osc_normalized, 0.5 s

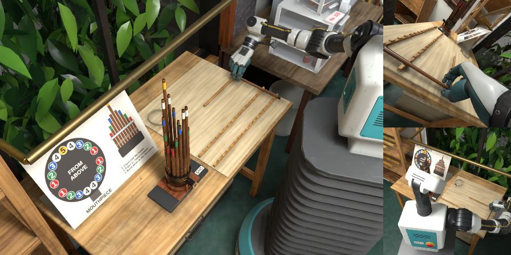R 413 -462 28, 9 21 -97, 40 89 23, 13, tips 15 33 125, 24 61 126, 6 61 126, -10 40 66, -21 39 59. Base. Camera 328 800 1136, 15 -63 -76, -97 -24 0

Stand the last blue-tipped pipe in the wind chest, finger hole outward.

[0.000, 0.000, 0.000, 0.000, 0.000, 0.000, 1.00, 0.000, 0.039, 0.000, 0.000, -0.043, 0.001, 0.004, -0.039, -0.001, 0.000, 0.000, 0.000, 0.000, 0.000, 0.000, 0.000, 0.000, 0.000]
